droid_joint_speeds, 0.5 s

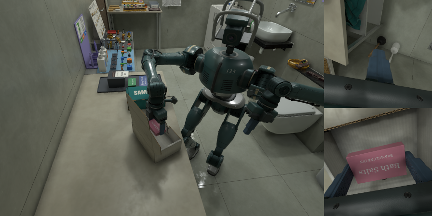R joints 107 18 -101 68 -73 91 -112, 552 -92 908, 0 1 -100, 33 94 1, 89. L joints 136 71 -109 125 -76 84 -83, 392 262 979, 34 -13 -93, -63 70 -33, 0. Torso joints 247. Base. Camera 1017 285 1525, -61 -46 -65, -61 79 2

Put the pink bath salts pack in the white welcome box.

[-0.02, -0.01, -0.07, 0.01, 0.02, -0.08, -0.02, 0.22, 0.00, 0.00, 0.00, 0.00, 0.00, 0.00, 0.00, 0.96, -0.002, 0.000, 0.000, 0.000]
